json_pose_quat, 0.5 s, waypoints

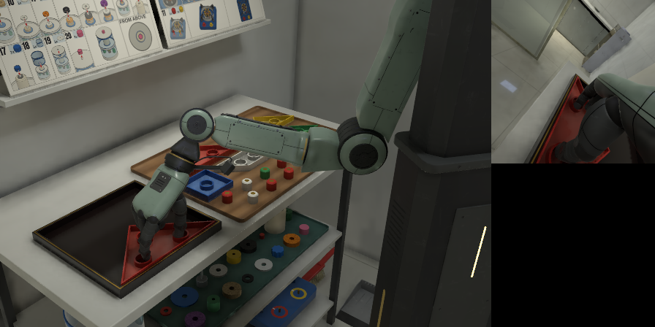R 125 521 29, 5 5 -100, -62 79 1, 50, tips 20 9 149, 19 101 150, 8 54 76, -14 51 68. Base. Camera -795 565 718, 85 -21 -48, -23 -97 1
{"arm": {"position": [0.125, 0.521, 0.029], "rotation": [0.031, -0.326, 0.945, 0.014], "gripper": 0.050, "thumb": [0.020, 0.009, 0.149], "index": [0.019, 0.101, 0.150], "middle": [0.008, 0.054, 0.076], "ring": [-0.014, 0.051, 0.068]}, "base": [0.000, 0.000, 0.000]}

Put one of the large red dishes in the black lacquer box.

{"arm": {"position": [0.124, 0.521, 0.026], "rotation": [0.031, -0.326, 0.945, 0.012], "gripper": 0.054, "thumb": [0.019, 0.005, 0.149], "index": [0.019, 0.105, 0.150]}, "base": [0.000, 0.000, 0.001]}
